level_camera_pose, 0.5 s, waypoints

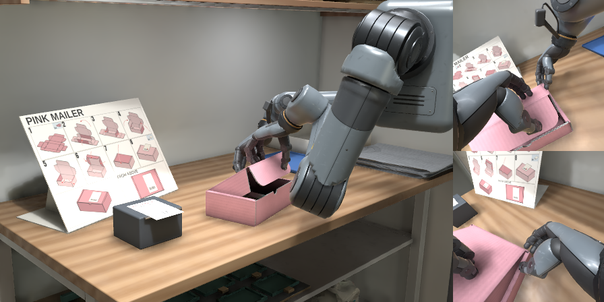R 74 420 1520, 5 74 -68, -88 35 32, 30, tips 17 24 124, 26 71 125, 6 70 124, -15 71 121. L 121 361 1418, 1 97 23, 84 12 -52, 56, tips 16 -4 123, 26 -74 124, 6 -79 124, -15 -79 121. Base. Camera 1292, 0 23 97, 100 -1 0
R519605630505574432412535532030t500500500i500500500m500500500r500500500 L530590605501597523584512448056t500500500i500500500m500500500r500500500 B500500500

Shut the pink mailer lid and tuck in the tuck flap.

R519607629505574433412535532028t495502499m500499500 L529593605501597522584511447042t501491500i500501500m500502500r500501500
